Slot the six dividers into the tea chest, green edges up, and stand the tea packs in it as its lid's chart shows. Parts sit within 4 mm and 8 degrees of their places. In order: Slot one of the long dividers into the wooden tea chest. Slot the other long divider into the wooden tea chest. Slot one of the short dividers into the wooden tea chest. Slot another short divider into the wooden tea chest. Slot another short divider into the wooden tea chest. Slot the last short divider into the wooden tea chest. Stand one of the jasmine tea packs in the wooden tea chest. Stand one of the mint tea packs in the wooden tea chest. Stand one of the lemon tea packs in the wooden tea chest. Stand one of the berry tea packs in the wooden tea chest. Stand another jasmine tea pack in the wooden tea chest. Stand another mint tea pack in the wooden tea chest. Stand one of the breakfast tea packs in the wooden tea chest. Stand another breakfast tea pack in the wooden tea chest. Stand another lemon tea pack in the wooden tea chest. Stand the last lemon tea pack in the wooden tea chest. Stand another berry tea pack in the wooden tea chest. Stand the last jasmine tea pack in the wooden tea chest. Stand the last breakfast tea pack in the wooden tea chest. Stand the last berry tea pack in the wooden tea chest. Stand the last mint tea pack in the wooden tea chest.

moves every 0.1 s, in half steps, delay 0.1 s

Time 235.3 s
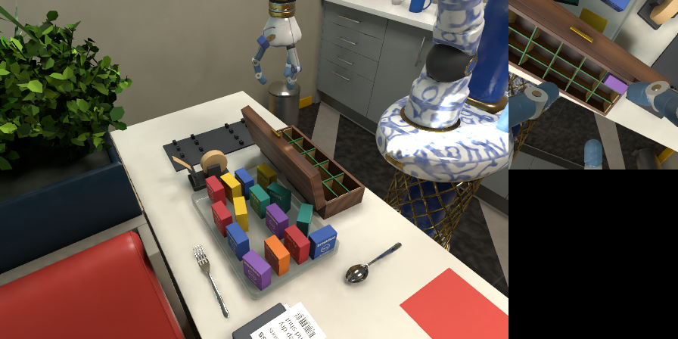C541 R507587435499600499454500589068t500457646i536521647m464521647e587505431

R464502397497554501500
R463506399497556501500
R466522405500560500500
R471542417500564500500
R478570439498566499500
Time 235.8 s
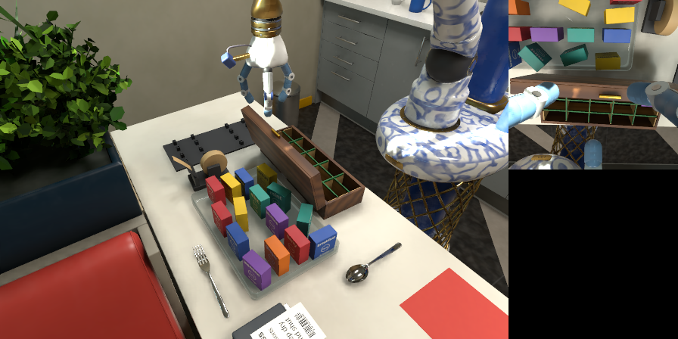C541 R498589408500600500503500600068t500457646i536521647m464521647e578514416

R486590463497564501500
R492602485499560502500
R499608497499556502500
R501610503500554500500
R499608502500554500500
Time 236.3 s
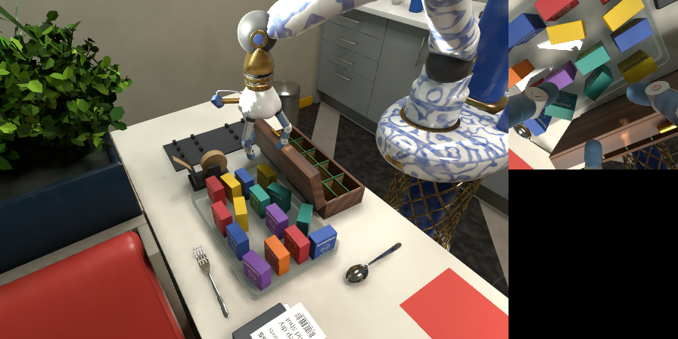C541 R495612398500600500556500583068t500458646i536521647m464521647e572524405

R499602502499550502500
R501594503499544502500
R501570503500530500500
R499548502500516500500
R500524500499506502500
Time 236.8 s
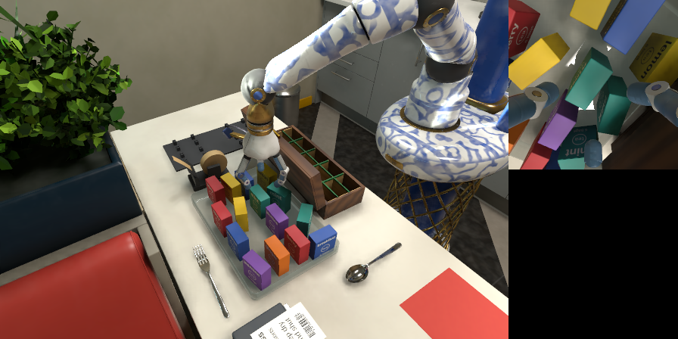C541 R495638399501600500585499553068t500458646i536521647m464521647e566536398

R502508501
hold
hold
hold
hold
R499518502t500505500i495497500m505497500
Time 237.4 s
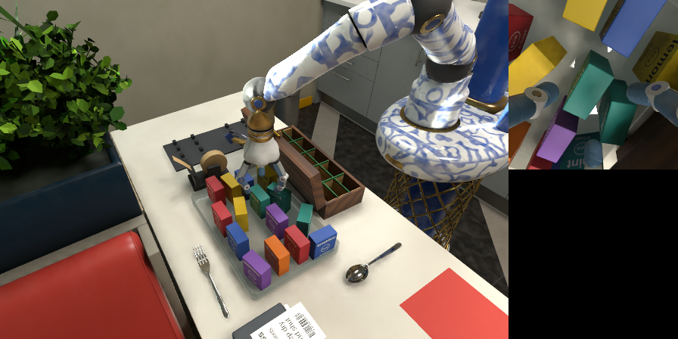C541 R495641399500600500586500551068t500458646i536521647m464521647e565537397

R498536504t500511500i490494500m510494500
R499540502t500512500i490494500m510494500
R500530500t500512500i490494500m510494500
R500516500t500503499i496498499m504498499
Rt500510497i487492495m513493495
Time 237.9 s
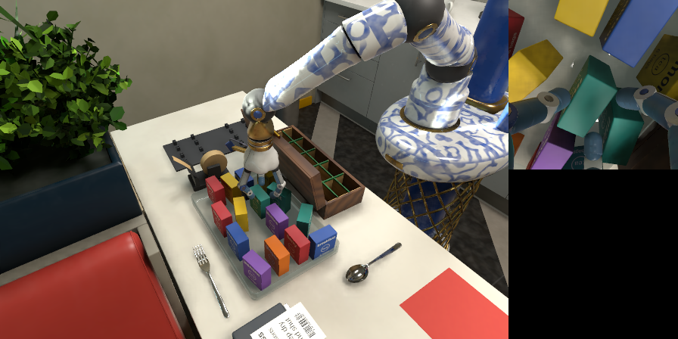C541 R494648399500600500586500551044t500470647i526515647m474515647e563541397

Rt500518493i478487489m522487489
Rt500523490i473484484m526484484
Ri481485488m519485488
R500496500i487487491m513487491
R500482500t500520492i495489496m506489496
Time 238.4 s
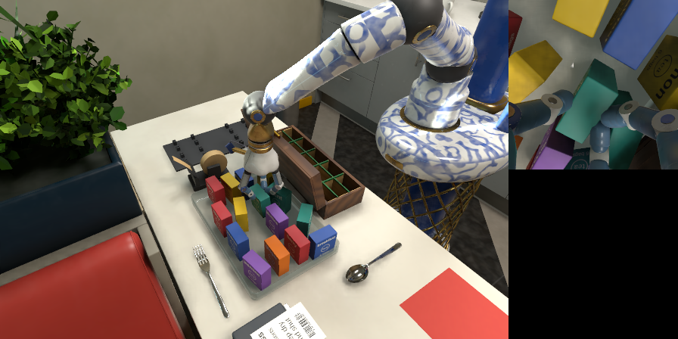C541 R494649399500600500586500551021t500472646i506512639m493512640e563541397

R500464500t500518493i497490497m504490497
R500440500t500516494i499491498m502491498
R500418500t500515495i500492499m500492499
R496406500501490498500t500514496i502493500m499493500
R489404499503478499500t500513496i503494500m498494500e516472513
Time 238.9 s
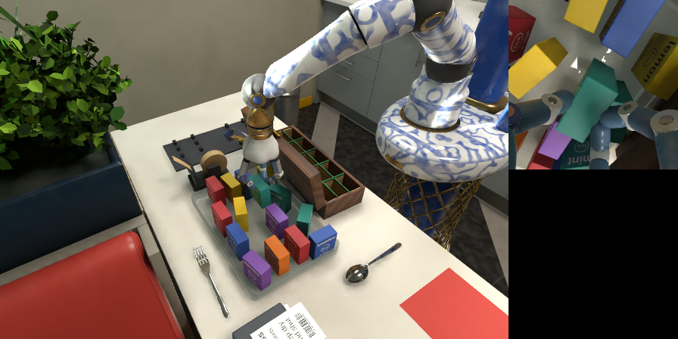C541 R494637399499600500586501551021t500472646i507512641m493512641e566535398

R479408498503460499500t500511496i504495500m497495500e508480515
R475412496503442499500t500509496i505496501m495496501
R470412498503434499500t500508497i507497502m493496502
R470414498504432500500m493497502
R474420502504432500500i505496501m495496501
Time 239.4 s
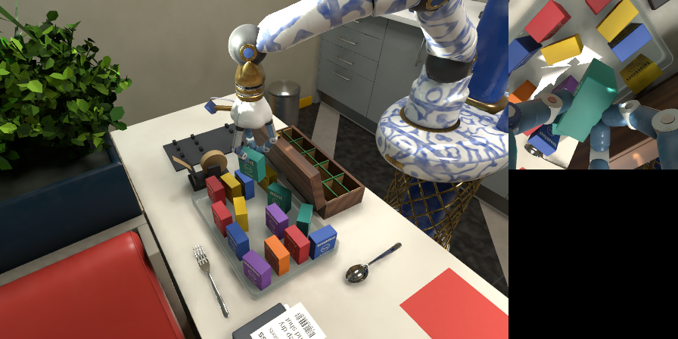C541 R489612398499600502559499581024t500471647i509513642m491512642e568529404

R484428510503432499500t500509497i500495499m500495499
R498444526503434499500t500510497i499494499m501494499
R513460541503434499500i498494499m502494499
R529478556504434497500i499495499m501495499
R543490568505434498500
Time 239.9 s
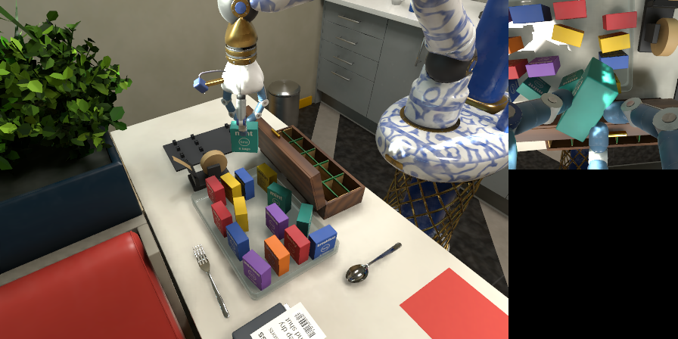C541 R486595403498600504501496600025t500471647i511512642m489512643e568524411

R549496575505432498500i500496499m500496499
R552498577506432497500t500509497m500497499
R551500579506434497500t500508498i501497500m499497500
R552500577505434496500t500509497i503496500m497496500
R552500577505434496500m497495500
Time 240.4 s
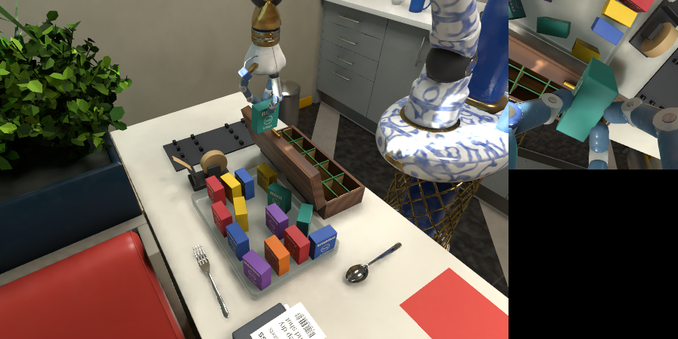C541 R499594422496600507443492582026t500472647i511513643m489513643e580511423

R550502576507434495500
R544512566507432495500t500508497
R536526555507432495500t500509497
R524546540507434495500
R516562526508434493500i502495500m498495500
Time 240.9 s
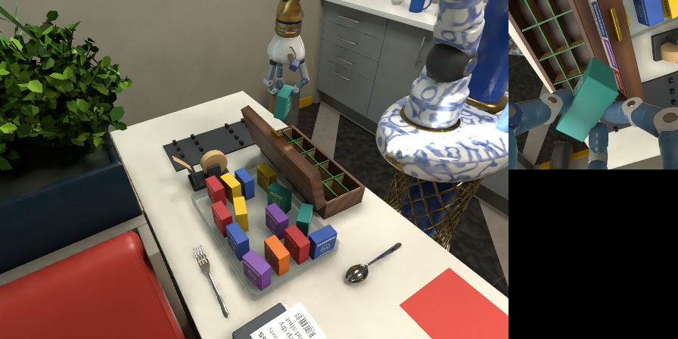C541 R511597441495599509406492533026t500472647i512513642m488513643e590504434

R509578514508434493500
R503586504505434494500
R500586500505438494500
R500578500505444494500
R501562498504460497500
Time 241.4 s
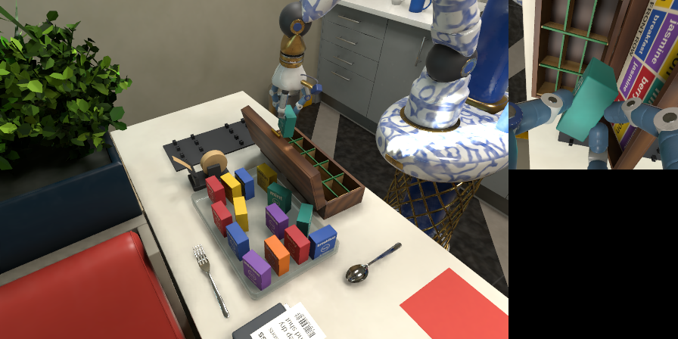C541 R513617444495599512404498473026t500472647i512513642m488513643e582507433

R501542498503478499500
R502522501502492501500
hold
hold
hold
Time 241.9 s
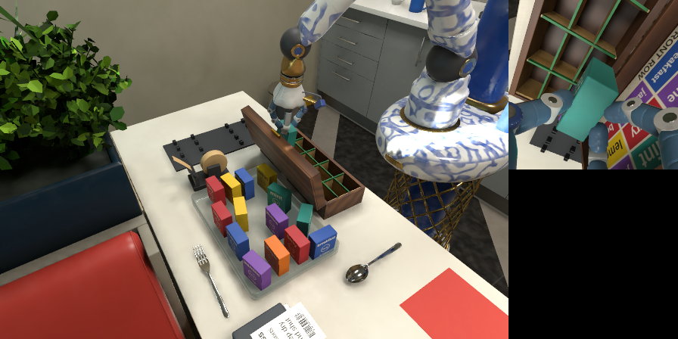C541 R514628444494599513411501454026t500472647i512513642m488513643e577510432

hold
R499502502
R498508504499500502500
R498520504
R499530502
R500530500
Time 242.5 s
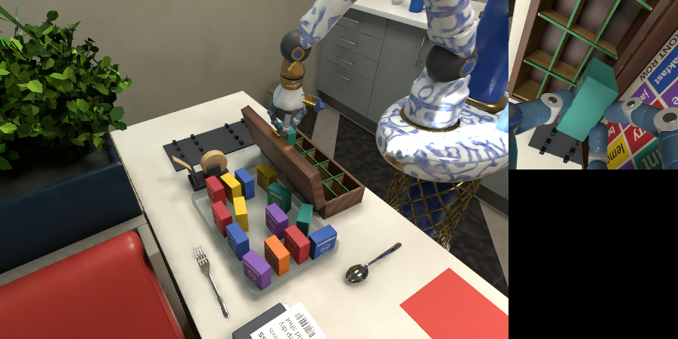C541 R513631445493599512411500455026t500472647i512513642m488513643e576511432

R500524500
R502516496
R504512493
R503512495498500499500
R499512502496500498500
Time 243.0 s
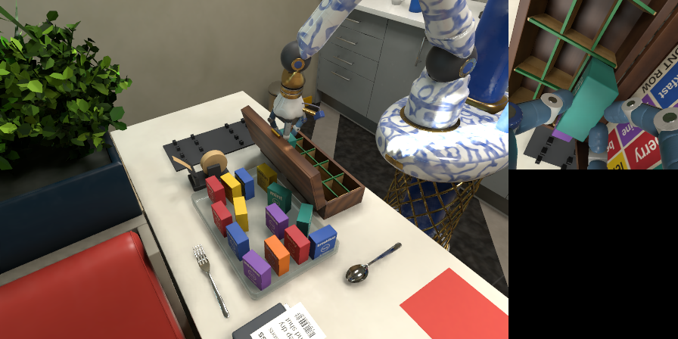C541 R514636444494599512411500455026t500472647i512513642m488513643e572513431

R494518511491500495500
R492528511486498493500
R492538511484500492500
R493540510487500495500
R495532504492500498500
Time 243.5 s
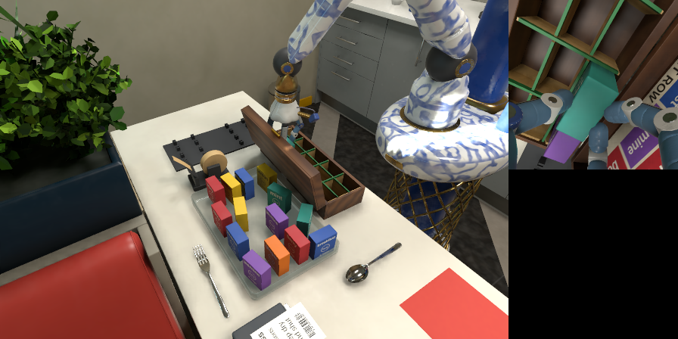C541 R512643446499600503411500455026t500472647i512513642m488513643e565517437

R499522502
R500512500i503496501m499496500
hold
hold
Rt500507498i501497500m499497500
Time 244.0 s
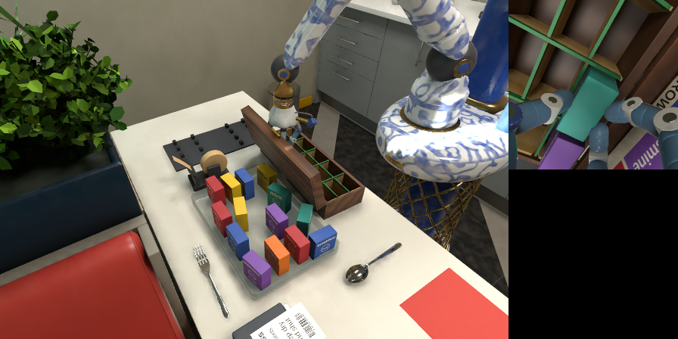C541 R512647446500600500411500455026t500472647i512513643m489513643e561520439

Rt500502499i500499500m499499500
R500502500t500499500i501500500m499500500
Rt500499500i502500500m498500500
R502500501t500498500i503501500m497501500
Rt500498500i503501500
R504498502t500495499i508503501m491503501
R504494502t500490500i516506503m484506503
R507480504t500486500i521508503m479508503
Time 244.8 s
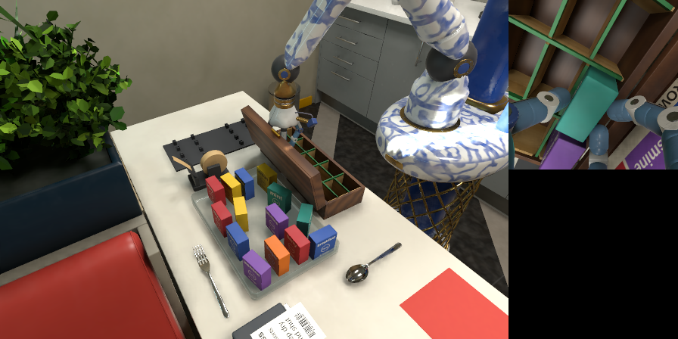C541 R512648446500600500411500455034t500467647i515515643m485515643e562520439

R506462505t500484500i522508502m478508502
R498438508500500504500t500491500i515506501m485506501
R487420511501498507500m491503501
R479404514501498512500
R473394513500498513500i502501500
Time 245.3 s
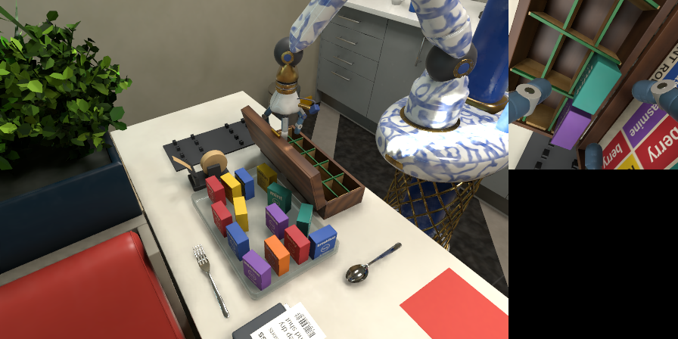C541 R512635448496600500411497454080t500450647i541524646m459524646e570513441

R465392506499498515500
R460398495497498514500i501500500
R446416469488496501500
R436440441479494484500
R428472422474494473500
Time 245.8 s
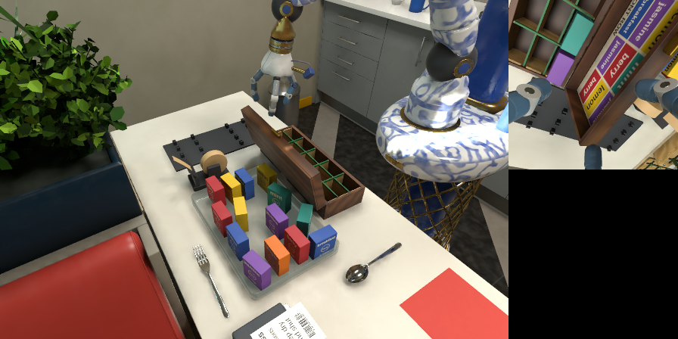C541 R502608447486599497413486453082t500450647i542525646m458524647e581507443

R430494409471494469500
R433508404469494468500
R435516405469494468500
R440538412475492474500
R449564426486492484500
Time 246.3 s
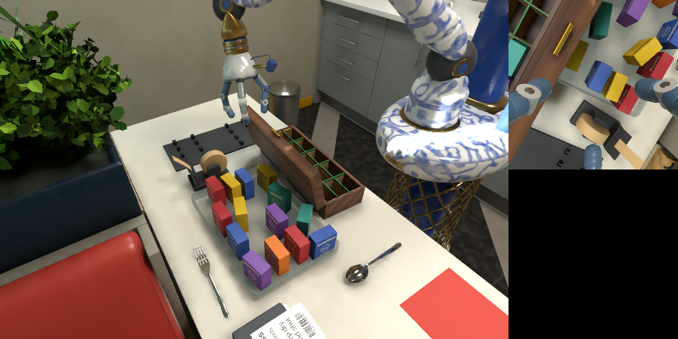C541 R485605424514595473413498450082t500450647i542525646m458524647e555526441

R468590449509494505500
R485606472533494524500
R499606493540492532500e525480427
R503602504538492531500e525486432
R502582505527496521500
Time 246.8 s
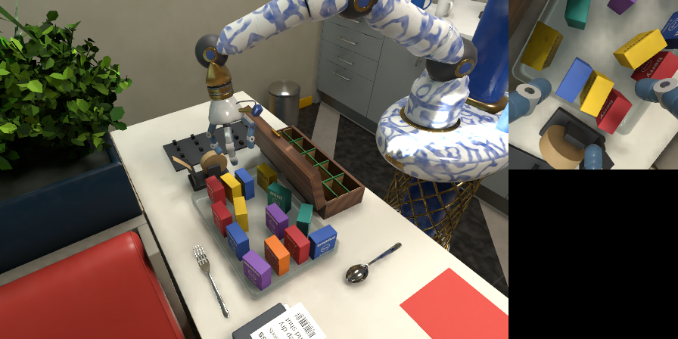C541 R477628413510599486417501444082t500450647i542525646m458524647e547539430

R504556502516498513500
R502530501
hold
hold
hold
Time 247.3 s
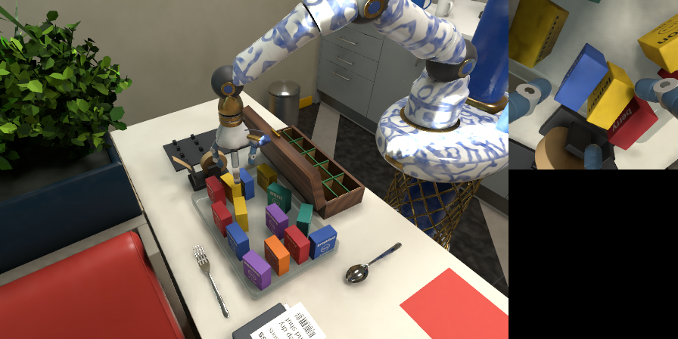C541 R477641414500600499418500442082t500450647i542525646m458524647e549540423

R501512498500498500500
R501522498
R501528498500498500500
R500528500500498500500
R500526500
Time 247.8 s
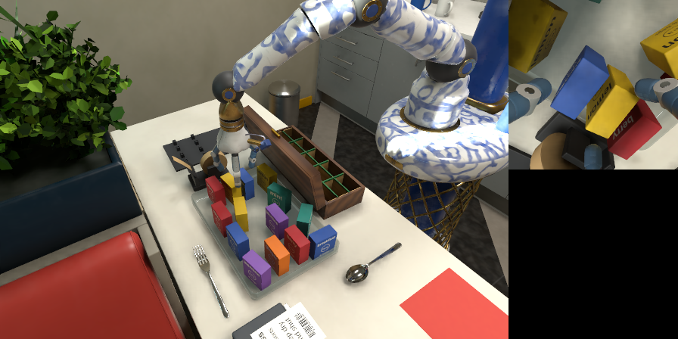C541 R477644414500600500419500441082t500450647i542525646m458524647e548541423

R500522500
hold
hold
R500500500
hold
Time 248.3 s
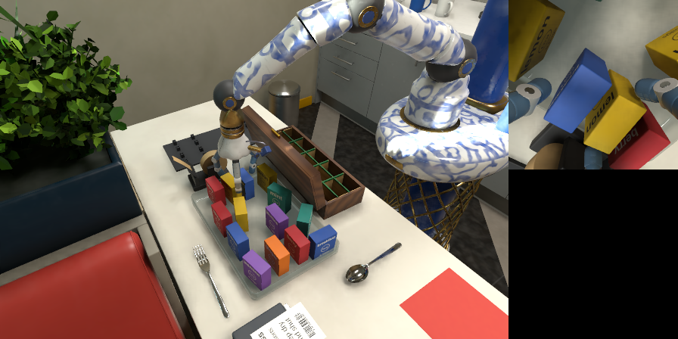C541 R477649414500600500419500441082t500450647i542525646m458524647e546544423

Ri493496500m506496500
hold
hold
Rm503499500
Ri496498500m505499499
Ri495497501m507498499
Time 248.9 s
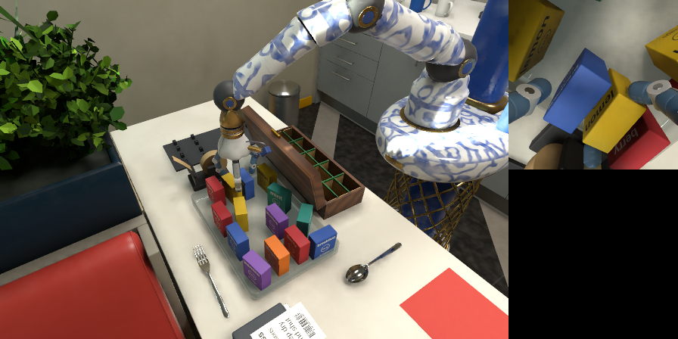C541 R477649414500600500419500441075t500450647i538521647m462521647e546544423

Ri493497500m509498498
Ri492498500m510498498
Ri490499499m510499498
Ri489499498
hold
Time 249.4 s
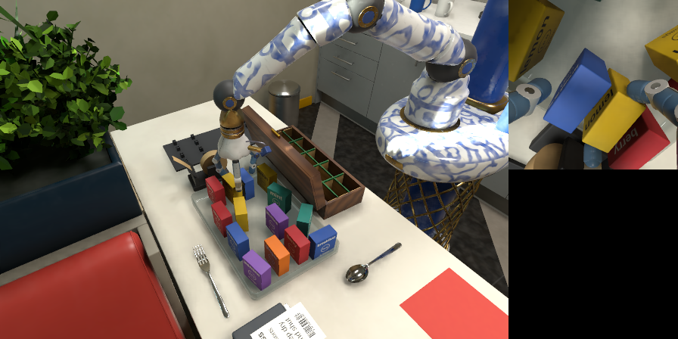C541 R477649414500600499419500441073t500450647i537520647m464520646e546544423

hold
R500482500
R500460500
R500432500
R502412501502498501500
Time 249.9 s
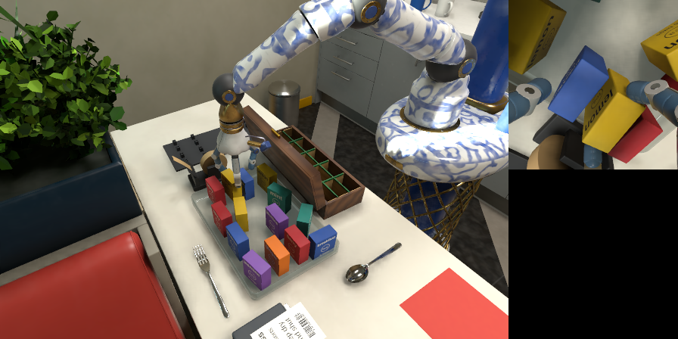C541 R477643414500600499419500441073t500450647i537520647m464520646e547542423

R502398501503500506500
R506396501505500516500
R520396506508502524500
R538400513507506529500
R564416520504508518500
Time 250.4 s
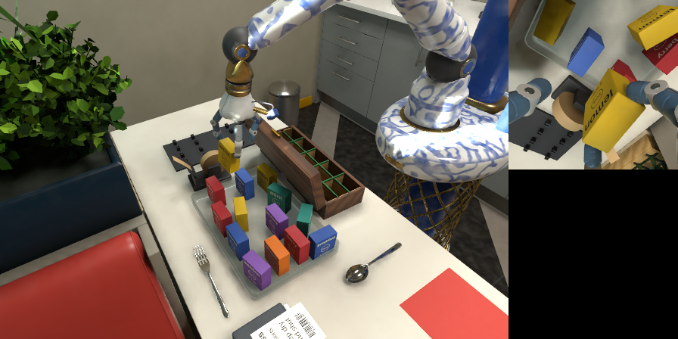C541 R479617415486599504420491441073t500450647i537520647m464520646e560525423

R583432528501508503500
R592444532499510493500
R596450532498510490500
R600454530497510489500
R599462531498510487500
